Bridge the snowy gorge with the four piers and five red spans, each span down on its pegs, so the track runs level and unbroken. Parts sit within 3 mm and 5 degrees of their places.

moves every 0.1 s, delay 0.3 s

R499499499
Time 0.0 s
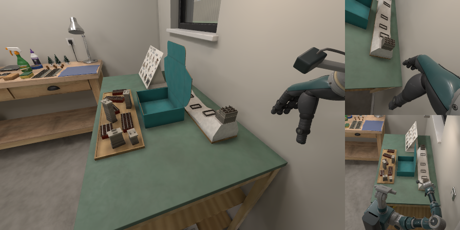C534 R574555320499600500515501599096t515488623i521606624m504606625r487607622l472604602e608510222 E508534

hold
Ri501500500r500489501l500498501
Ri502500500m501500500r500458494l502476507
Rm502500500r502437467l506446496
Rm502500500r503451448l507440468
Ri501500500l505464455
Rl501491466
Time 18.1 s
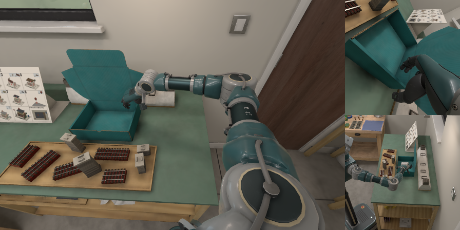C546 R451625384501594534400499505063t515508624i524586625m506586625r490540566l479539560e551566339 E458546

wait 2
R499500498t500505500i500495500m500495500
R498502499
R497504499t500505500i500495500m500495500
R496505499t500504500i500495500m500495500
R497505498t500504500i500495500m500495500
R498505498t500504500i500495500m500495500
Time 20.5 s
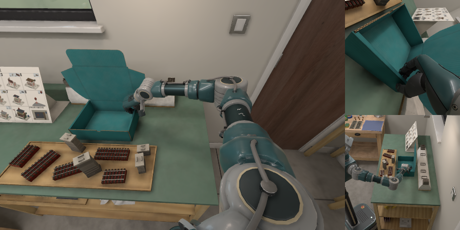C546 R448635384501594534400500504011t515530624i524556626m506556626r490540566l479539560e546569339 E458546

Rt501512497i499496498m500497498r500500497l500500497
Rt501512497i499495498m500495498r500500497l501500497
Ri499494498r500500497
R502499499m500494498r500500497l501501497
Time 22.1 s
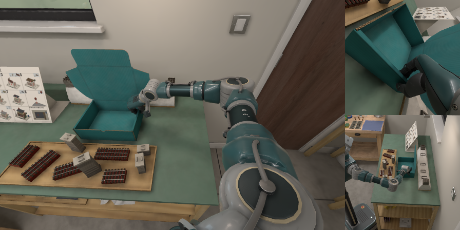C546 R454636384501594534400500504005t515532624i523552625m506553625r490541556l478541551e551569338 E458546

hold
hold
R506499498
R515499498
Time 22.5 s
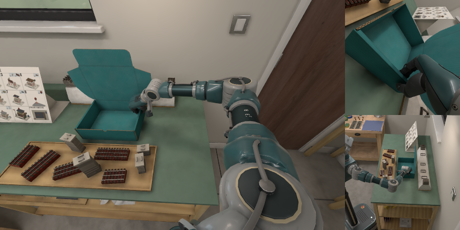C546 R456636384501594534400499504005t515532624i524552625m506553625r490542556l478542551e553569338 E458546

R525499498
R531499498
R536500498
R540500498
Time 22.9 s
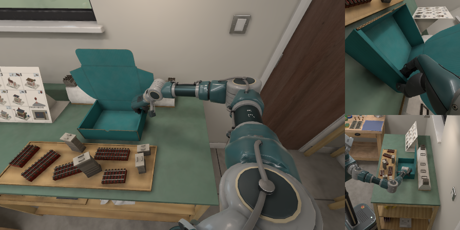C546 R460636384501594534400499504005t515532624i524553625m506553625r490542556l478542551e555568337 E458546

R542499497
R543499497
R542499497
R542499497
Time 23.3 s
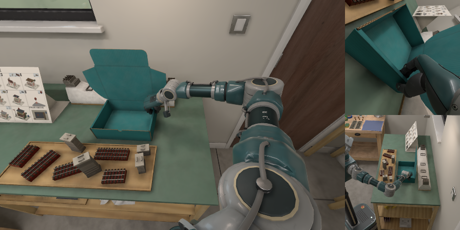C546 R476636384501594534400499504005t515532624i524553625m506553625r490542556l478542551e567566332 E458546

R542499497
R542499497
R542499497
R542499497
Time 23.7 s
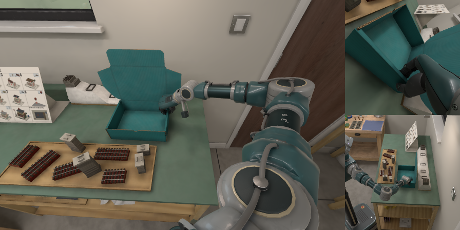C546 R495635384501594534400499504005t515532624i524553625m506553625r490542556l478542551e580562325 E458546

R542500496
R542500496
R542499497
R542499497
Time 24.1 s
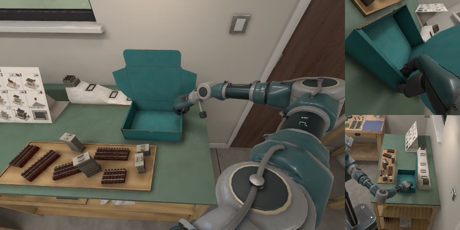C546 R513636383501594534400499504005t515532624i524553625m506553625r490542556l478542551e589557316 E458546

R541499496e513495483
R542499496t500511497i499496499m499494497r500501500e512497483
R541499496e511500484
R540500496e509501486
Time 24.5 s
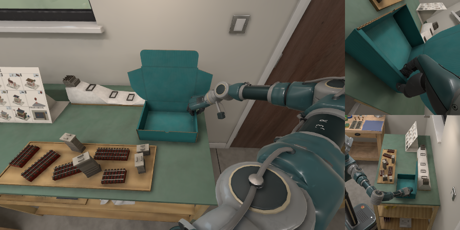C546 R532636382501594534400499505005t515532624i524553625m506553625r490542556l478542551e596552308 E458546

R536500496e507499488
R530500496e505501492
R522500497
R515500497
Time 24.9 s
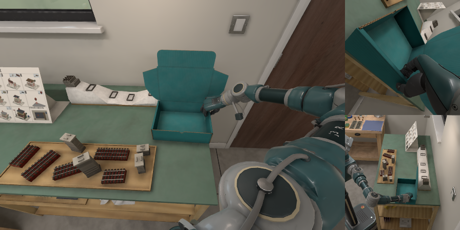C546 R549636381501594534400499504005t515533624i524553626m505553625r490543556l478542551e601551301 E458546

R508500498
hold
hold
hold
